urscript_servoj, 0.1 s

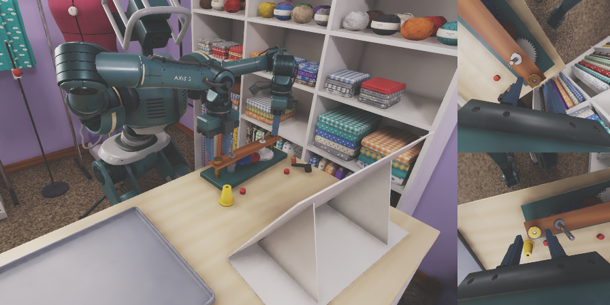R joints 128 25 -112 106 121 -78 80, 397 -67 104, 1 0 -100, 16 99 0, 45. L joints 107 46 -90 106 105 -98 -91, 431 188 101, 0 -1 -100, -48 88 -1, 42. Torso joints 279. Base. Camera 843 -606 520, -52 69 -51, 78 62 4
servoj([2.2271, 0.4334, -1.9548, 1.8509, 2.1202, -1.3531, 1.4023]) # right
rq_move(151) # right
servoj([1.8588, 0.8071, -1.5636, 1.8473, 1.8260, -1.7099, -1.5808]) # left
rq_move(158) # left
set_torso([0.279])
set_base([0.000, 0.000, 0.0000])

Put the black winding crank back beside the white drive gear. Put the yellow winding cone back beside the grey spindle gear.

servoj([2.1829, 0.4577, -1.9124, 1.7931, 2.0889, -1.4228, 1.0130]) # right
servoj([1.8777, 0.7568, -1.5938, 1.7666, 1.7705, -1.6853, -1.7283]) # left
rq_move(164) # left
set_torso([0.278])
set_base([0.000, 0.000, 0.0001])
